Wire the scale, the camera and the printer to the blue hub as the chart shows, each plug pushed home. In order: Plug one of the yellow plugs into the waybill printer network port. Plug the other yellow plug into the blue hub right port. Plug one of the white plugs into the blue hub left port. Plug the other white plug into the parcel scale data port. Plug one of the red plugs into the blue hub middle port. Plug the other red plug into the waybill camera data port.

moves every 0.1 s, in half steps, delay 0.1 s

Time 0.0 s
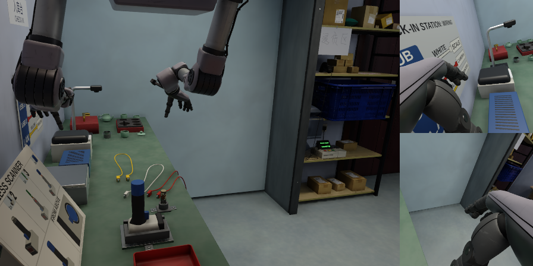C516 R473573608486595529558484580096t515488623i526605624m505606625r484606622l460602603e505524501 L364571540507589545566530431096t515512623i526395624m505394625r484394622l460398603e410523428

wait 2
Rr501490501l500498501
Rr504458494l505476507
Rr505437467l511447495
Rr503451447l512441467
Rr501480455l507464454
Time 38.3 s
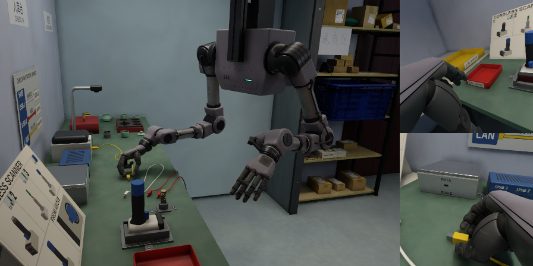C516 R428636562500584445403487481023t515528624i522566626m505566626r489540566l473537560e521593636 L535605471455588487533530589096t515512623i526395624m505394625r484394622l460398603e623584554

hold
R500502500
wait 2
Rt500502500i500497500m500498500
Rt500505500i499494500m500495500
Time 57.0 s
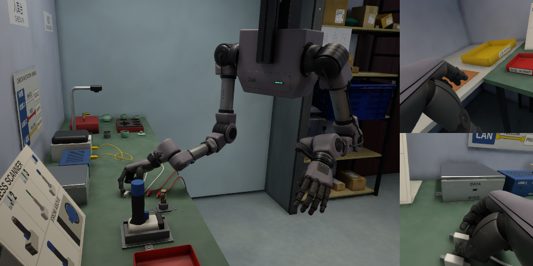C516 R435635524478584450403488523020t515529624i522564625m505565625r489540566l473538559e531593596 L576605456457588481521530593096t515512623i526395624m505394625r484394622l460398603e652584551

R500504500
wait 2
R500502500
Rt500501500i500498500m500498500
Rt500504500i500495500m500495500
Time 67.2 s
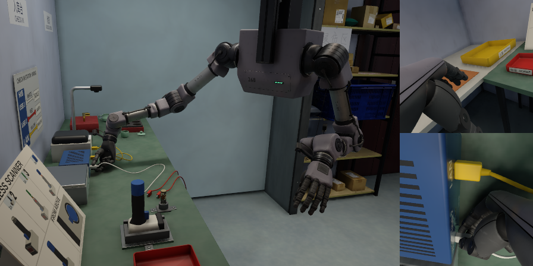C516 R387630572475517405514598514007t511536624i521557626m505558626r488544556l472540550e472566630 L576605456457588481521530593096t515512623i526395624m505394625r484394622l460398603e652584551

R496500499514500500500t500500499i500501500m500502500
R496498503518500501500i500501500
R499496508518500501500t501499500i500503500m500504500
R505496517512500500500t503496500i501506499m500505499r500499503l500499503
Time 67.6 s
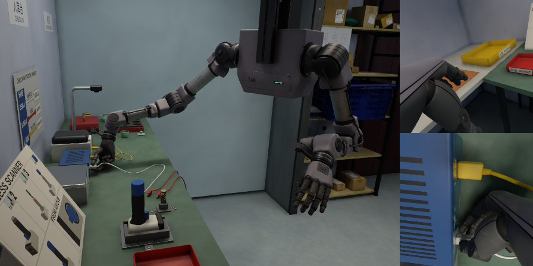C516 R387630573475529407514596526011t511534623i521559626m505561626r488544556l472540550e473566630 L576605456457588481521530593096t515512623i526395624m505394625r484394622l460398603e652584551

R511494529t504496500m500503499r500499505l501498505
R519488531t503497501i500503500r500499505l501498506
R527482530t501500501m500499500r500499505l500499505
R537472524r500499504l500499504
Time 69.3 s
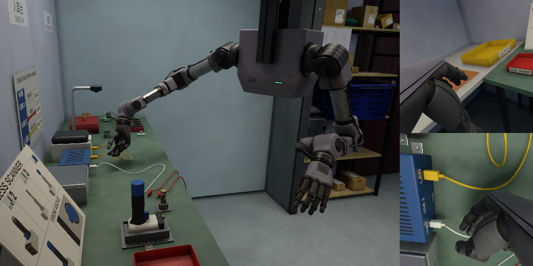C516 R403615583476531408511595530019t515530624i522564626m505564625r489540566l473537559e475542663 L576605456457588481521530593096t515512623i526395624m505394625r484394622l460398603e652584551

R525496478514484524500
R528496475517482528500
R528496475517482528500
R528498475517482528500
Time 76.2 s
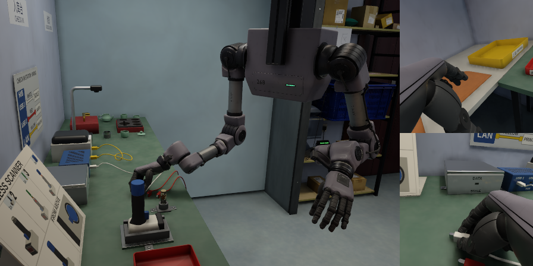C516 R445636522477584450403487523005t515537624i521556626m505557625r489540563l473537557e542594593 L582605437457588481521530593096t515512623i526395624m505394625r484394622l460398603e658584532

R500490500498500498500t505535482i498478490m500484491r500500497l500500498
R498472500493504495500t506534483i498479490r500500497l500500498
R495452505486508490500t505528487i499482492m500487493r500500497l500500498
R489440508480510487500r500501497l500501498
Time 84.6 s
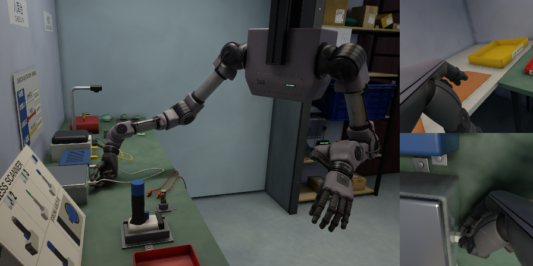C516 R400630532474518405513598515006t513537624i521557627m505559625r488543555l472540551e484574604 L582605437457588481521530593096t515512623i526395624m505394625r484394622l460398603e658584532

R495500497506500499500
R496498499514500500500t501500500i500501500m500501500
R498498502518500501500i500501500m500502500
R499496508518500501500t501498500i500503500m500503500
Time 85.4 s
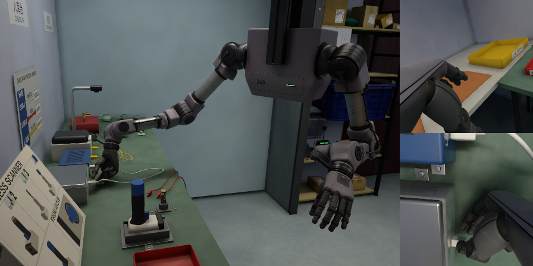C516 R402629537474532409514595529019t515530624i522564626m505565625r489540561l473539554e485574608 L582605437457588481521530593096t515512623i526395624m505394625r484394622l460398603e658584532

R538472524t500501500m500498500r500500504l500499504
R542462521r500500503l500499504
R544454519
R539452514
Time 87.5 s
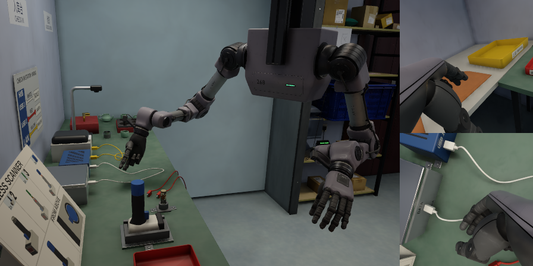C516 R430615541483547413467580550020t515529624i522564625m505564625r489540566l473538560e504575630 L582605437457588481521530593096t515512623i526395624m505394625r484394622l460398603e658584532

R534502494517482528500
R533504492516482526500
R533504492516482526500
R534504494517482528500
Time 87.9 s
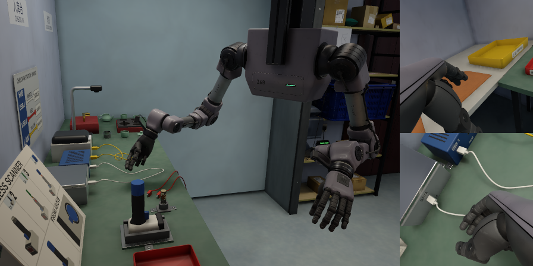C516 R437615540485555418444564553020t515529624i522564625m505564625r489540566l473538560e516582625 L582605437457588481521530593096t515512623i526395624m505394625r484394622l460398603e658584532

R534506494517482528500
R534508494517482528500
R533510492517482528500
R533510492517482528500
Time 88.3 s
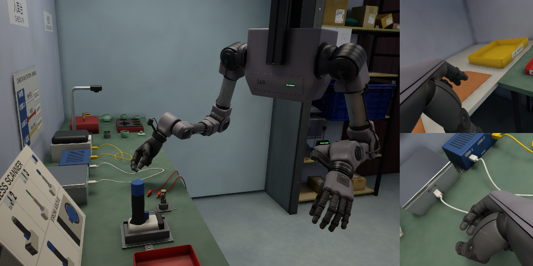C516 R444617539484562423426543551020t515529624i522564625m505564625r489540566l473538560e531588619 L582605437457588481521530593096t515512623i526395624m505394625r484394622l460398603e658584532

R536512494517484528500
R536512494517484528500
R535512492517482528500
R534512494517482528500
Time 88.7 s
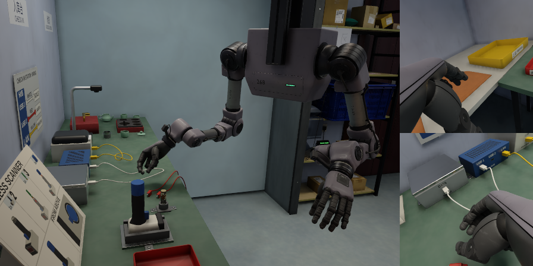C516 R452620537480568430413520545020t515529624i522564625m505564625r489540566l473538560e546589614 L582605437457588481521530593096t515512623i526395624m505394625r484394622l460398603e658584532

R532514495517482528500
R532514495514482524500
R530512495514484522500
R522508496511488516500
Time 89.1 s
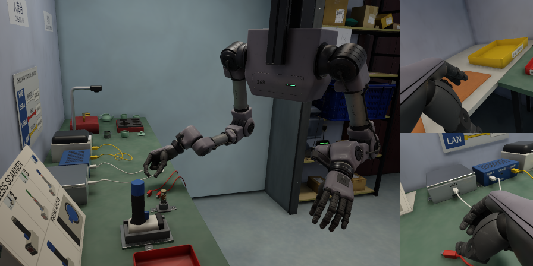C516 R459623536475573436406497533020t515529624i522564625m505564625r489540566l473538560e557588612 L582605437457588481521530593096t515512623i526395624m505394625r484394622l460398603e658584532

R514506498506492509500
hold
R500500500
hold
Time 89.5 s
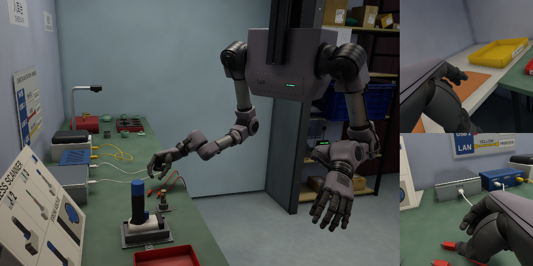C516 R461624536473574438405490528020t515529624i522564625m505564625r489540566l473538560e559587612 L582605437457588481521530593096t515512623i526395624m505394625r484394622l460398603e658584532

hold
R497506492504502501500
R491514483510502500500
R487522474514502498500
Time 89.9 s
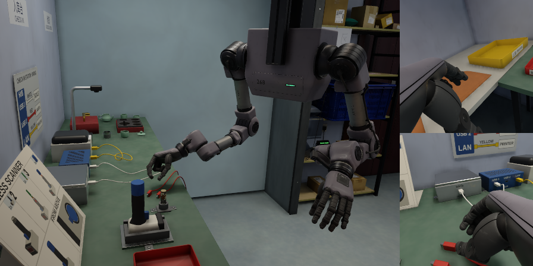C516 R460625535473576441405488529020t515529624i522564625m505564625r489540566l473538560e559589609 L582605437457588481521530593096t515512623i526395624m505394625r484394622l460398603e658584532

R485528468517504495500
R487532470515504495500
R489532473512502498500
R493528483508500499500
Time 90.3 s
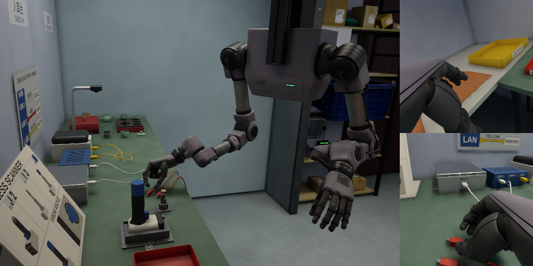C516 R457632528474582450405488529020t515529624i522564625m505564625r489540566l473538560e555591598 L582605436457588481521530593096t515512623i526395624m505394625r484394622l460398603e658584532

R494524491506500499500
R497516496
R500510498
hold
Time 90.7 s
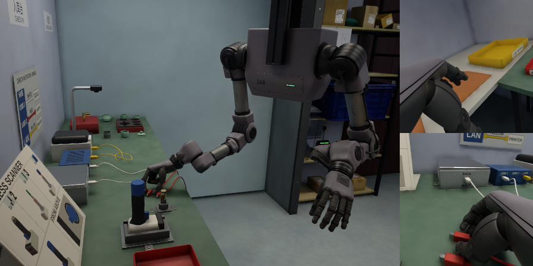C516 R457636527474584452405487529020t515529624i522564625m505564625r489540566l473538560e554592596 L582605437457588481521530593096t515512623i526395624m505394625r484394622l460398603e658584532

hold
Rt500501500i500498500m500499500
Rt500504500i500495500m500495500
Ri500495500
Rt500504500i499494500m500495500
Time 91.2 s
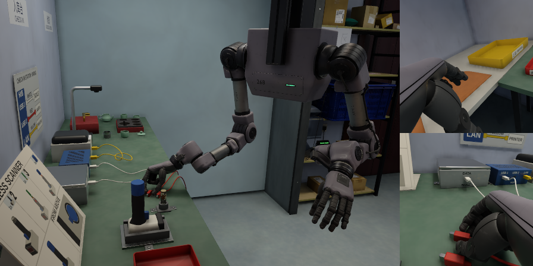C516 R456636527474584452405487529013t515532624i522560626m505561625r489540566l473538560e554592596 L582605437457588481521530593096t515512623i526395624m505394625r484394622l460398603e658584532

Rt500504500i499494500m500495500
Ri499494500m500495500
Rt500499500i500499499m500495500
Rt501508498i500494498m500496498
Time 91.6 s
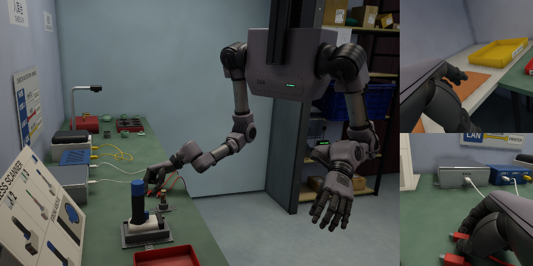C516 R456636527474584452405487529009t515533625i521556626m505557626r489540566l473538560e554592596 L582605437457588481521530593096t515512623i526395624m505394625r484394622l460398603e658584532

Rt503524491i499488495m500491495r500500497l500500498
Rt505537482i498481492m500485491
Rt506538479i498479490m500483490r500500497l500500497
R500494500498502498500t506538480i498478490m500482490r500500497
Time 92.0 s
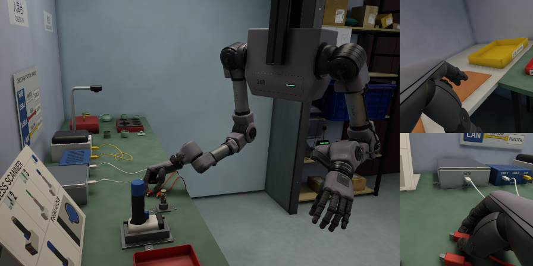C516 R456636527474584452405487529005t514536624i521556626m505556625r489540563l473538557e554592596 L582605437457588481521530593096t515512623i526395624m505394625r484394622l460398603e658584532

R500482500495502497500l500500498
R496462503491504493500t505534483i498479491m500483491r500500497l500500498
R491446508484506490500t504527488i499483493m500487493r500501497l500500498
R486442513480508487500l500501498
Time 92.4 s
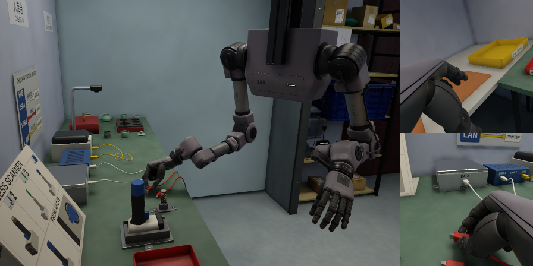C516 R456629528476581447406494533005t514536624i521556626m505556625r488541559l473538555e554592597 L582605436457588481521530593096t515512623i526395624m505394625r484394622l460398603e658584532

R484444513477510484500r500501497l500501498
R488458510484508487500l500501498
R493472505488504492500
R496488503r500501499l500501498
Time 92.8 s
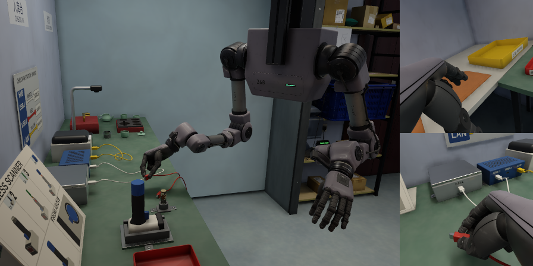C516 R453619530481575437408508538005t514536624i521556626m505556625r488542556l473539552e549592601 L582605437457588481521530593096t515512623i526395624m505394625r484394622l460398603e658584532

hold
hold
R500500500
hold
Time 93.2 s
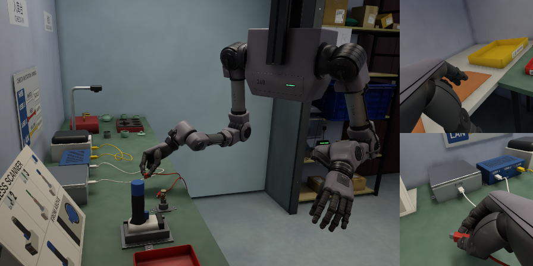C516 R453619530481575437408508538005t514536624i521556626m505556625r488543556l472540551e549592602 L582605437457588481521530593096t515512623i526395624m505394625r484394622l460398603e658584532

hold
B500498499
B501490495
B502476487
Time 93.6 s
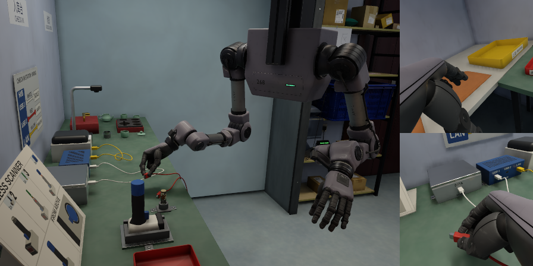C516 R453619531480575437408508538005t514536624i521556626m505556625r488543556l472540551e548592603 L580605437457588481521530593096t515512623i526395624m505394625r484394622l460398603e656584532

R494498503500500500500 B503461479
B503450473
R495498505 B504445470
B504448471
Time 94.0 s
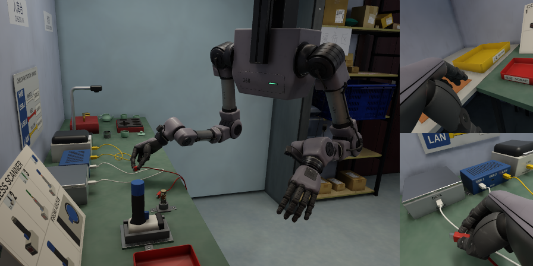C516 R434618554476575439411508545005t514536624i521556626m505556625r488543556l472540551e536592618 L555605451456588485528530591096t515512623i526395624m505394625r484394622l460398603e638584539

B503455475
B502468483
B501484491
hold
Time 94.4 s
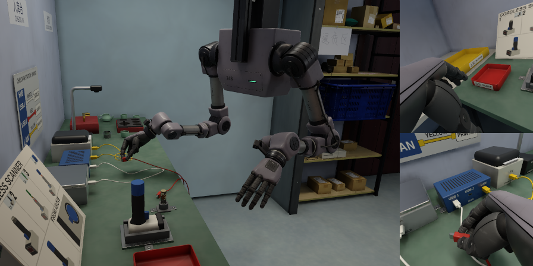C516 R422618572472575440414508550005t514536624i521556626m505556625r488543556l472540551e527592630 L537606462455588487533530590096t515512623i526395624m505394625r484394622l460398603e625584545

hold
hold
hold
hold
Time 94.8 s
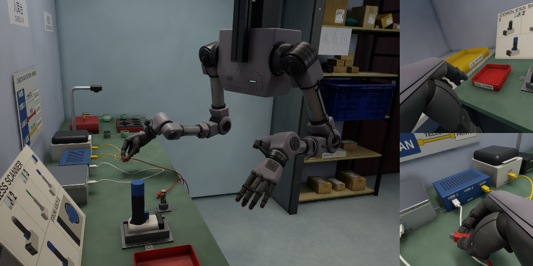C516 R423619571472575440414508550005t514536624i521556626m505556625r488543556l472540551e528592629 L538605461455588487533530589096t515512623i526395624m505394625r484394622l460398603e626584545

hold
hold
hold
hold
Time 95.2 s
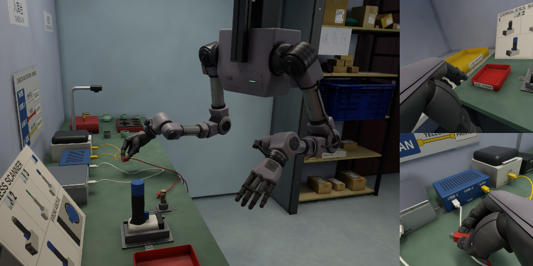C516 R423619571472575440414508550005t514536624i521556626m505556625r488543556l472540551e527592629 L538605461455588487533530589096t515512623i526395624m505394625r484394622l460398603e626584545

hold
hold
hold
hold
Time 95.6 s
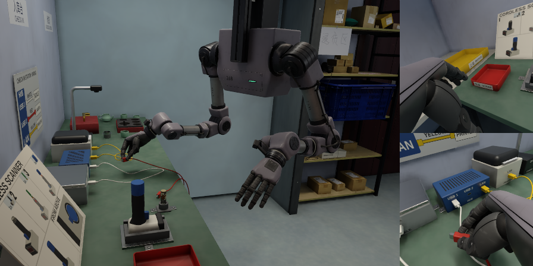C516 R423619571472575440414508550005t514536624i521556626m505556625r488543556l472540551e527592629 L538605461455588487533530589096t515512623i526395624m505394625r484394622l460398603e626584545

Rt505527488m500488494l500501500
hold
hold
R498498502497502496500
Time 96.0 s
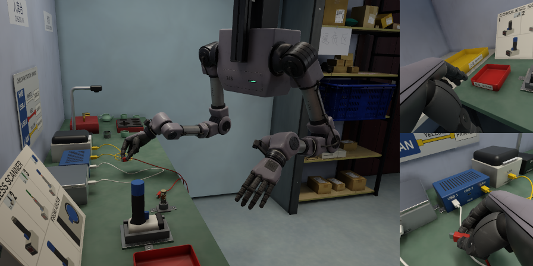C516 R423619571472575440414508550005t515536624i521556626m505556625r488543556l472541551e527592629 L538605461455588487533530589096t515512623i526395624m505394625r484394622l460398603e626584545

R495498507492504491500
R488496514485510484500
R485492517482512479500
R483492519480514477500
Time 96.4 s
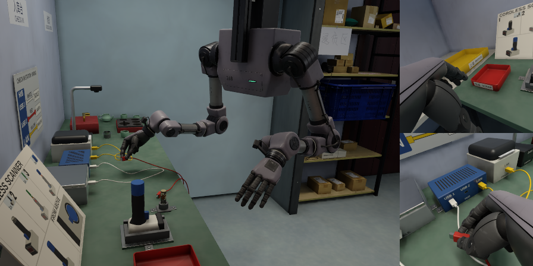C516 R421618573477572435419523554005t515536624i521556626m505556625r488543556l472541551e521592635 L538605461455588487533530589096t515512623i526395624m505394625r484394622l460398603e626584545

R485494519480514477500t505531486i498480491m500486493
R485496521480514475500t505527488i499482492m500488494
R483494521479514473500
R483494519479514473500t505529487m500487493
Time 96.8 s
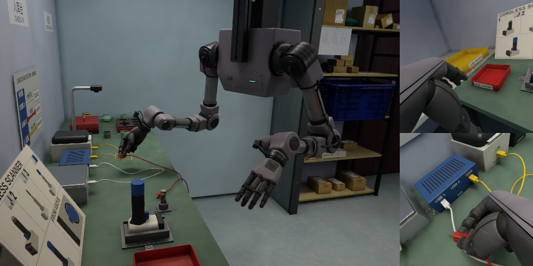C516 R418616577481564426431546557005t515536624i521556626m505556625r488543556l472541551e510588647 L538605461455588487533530589096t515512623i526395624m505394625r484394622l460398603e626584545

R483498519480514475500t505533484i498480490m500485492
R485500519478514477500t506536481i498478489m500484491
R485502519478514475500t506537480i498477488m500483490
R485502519480514475500t506535482i498478489m500484491
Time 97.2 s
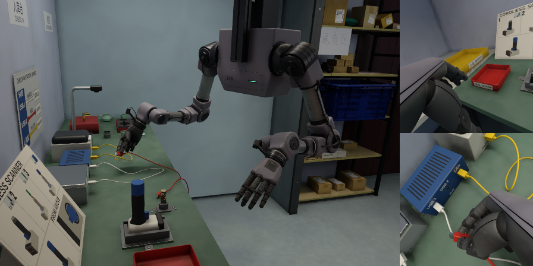C516 R415616581484554418448566554005t515536624i521555626m505556625r488543556l472541551e498580660 L538605461455588487533530589096t515512623i526395624m505394625r484394622l460398603e626584545

R483502519480514475500t505529487i499482492m500487493
R485506519480514475500t505532484i498480490m500486492
R485508519478512475500t506536481i498478489m500484491
R485508517478512477500t506537480i498477489m500483491
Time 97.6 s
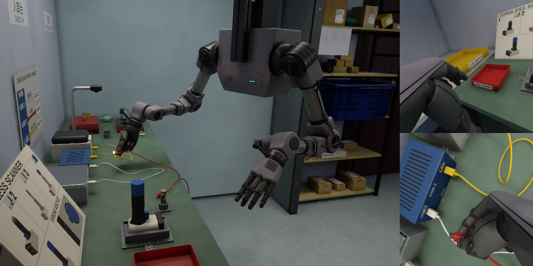C516 R411617584484543411467582546005t515536624i521555626m505556625r488543556l472541551e488569671 L538605461455588487533530589096t515512623i526395624m505394625r484394622l460398603e626584545

R485508519480514475500
R485510519480514475500
R485512519480514475500m500483490
R485514519478514475500t506533483i498478489m500484491
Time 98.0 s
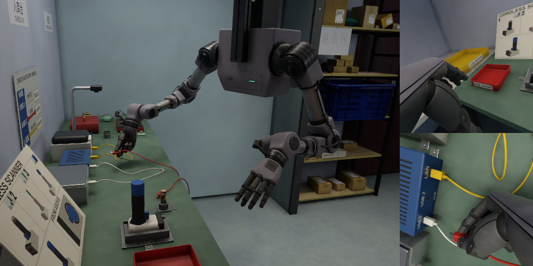C516 R408618588480532407488593534005t515536624i521556626m505556625r488543556l472541551e481560677 L538605461455588487533530589096t515512623i526395624m505394625r484394622l460398603e626584545

R485514517480512475500t506536480i498477488m500482490
R480520515480512475500
R474526513480514477500
R469530507485510482500t506533483i498479490m500484491
